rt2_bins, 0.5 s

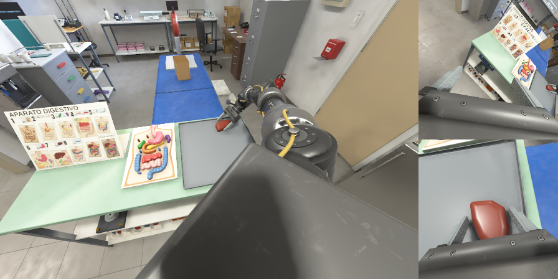R 473 -638 863, 32 65 -69, 89 -45 0, 89. L 375 432 1214, 72 -30 -63, -13 -95 29, 110. Base. Head -50 49. Camera 100 -60 1488, 42 -51 -75, -77 -64 0

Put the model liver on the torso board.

0 128 128 132 128 128 128 106 128 128 128 128 128 128 0 128 128 128 128 128
